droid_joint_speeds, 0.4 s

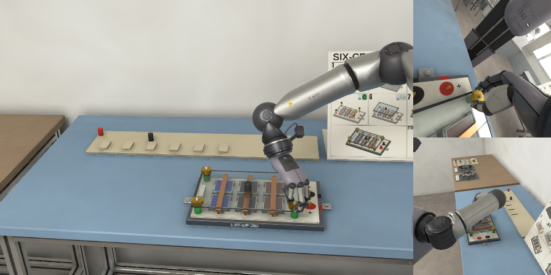R joints 101 23 59 83 141 82 60, 417 -32 54, -3 1 -100, -96 29 3, 18, tips 10 22 104, 20 52 105, 4 54 105, -9 35 47. Torso joints 794. Base. Camera -166 706 694, 68 -57 -45, -66 -75 -5

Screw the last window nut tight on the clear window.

[0.01, 0.04, -0.01, 0.03, 0.02, -0.06, 0.07, 0.96, 0.000, 0.000, 0.000, 0.000, 0.000, 0.000, 0.000, 0.000, 0.000, 0.000, 0.000, 0.000, 0.000, 0.000, 0.000, 0.000]
